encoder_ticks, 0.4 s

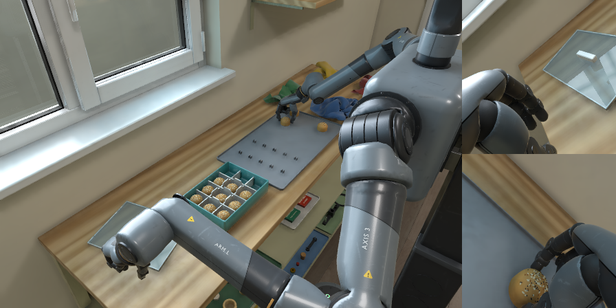R joints 49 74 -90 81 59 -12 39, 609 -436 30, 0 0 -100, 99 14 0, 23, tips 16 19 124, 26 74 125, 6 44 75, -13 40 66. L joints -29 48 29 118 60 -65 -5, 399 540 168, 0 0 -100, -100 0 0, 29, tips 17 -24 123, 26 -70 125, 6 -70 124, -13 -40 67. Torso joints 714. Base. Camera -57 740 801, 52 -62 -59, -77 -64 -1
2607,2885,1027,2969,2719,1917,2489,23,16,19,124,26,74,125,6,44,75,-13,40,66,1716,2596,2383,3385,2734,1314,1989,29,17,-24,123,26,-70,125,6,-70,124,-13,-40,67,714,0,0,2048

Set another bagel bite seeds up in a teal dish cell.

2655,2958,1023,3063,2756,1875,2466,7,18,30,122,25,64,123,6,44,71,-13,40,63,1715,2595,2383,3385,2735,1314,1988,29,17,-24,123,26,-70,124,6,-69,124,-13,-40,67,714,0,0,2048
